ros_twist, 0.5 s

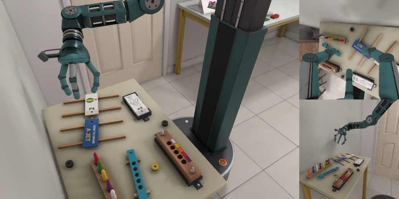R 604 67 222, 15 43 -89, -29 -84 -46, 76, tips 0 -47 153, 40 23 153, -40 23 153. Base. Camera 654 673 678, -34 -67 -66, -89 46 -1

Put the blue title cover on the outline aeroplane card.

twist: {linear: {x: 0.000, y: 0.000, z: -0.093}, angular: {x: 0.00, y: 0.00, z: 0.00}}
gripper: {position: 0.077}
thumb: {thumb_x: 0.000, thumb_y: 0.000, thumb_z: 0.000}
index: {index_x: 0.000, index_y: 0.000, index_z: 0.000}
middle: {middle_x: 0.000, middle_y: 0.000, middle_z: 0.000}
cmd_vel: {linear: {x: 0.000, y: 0.000}, angular: {z: 0.000}}
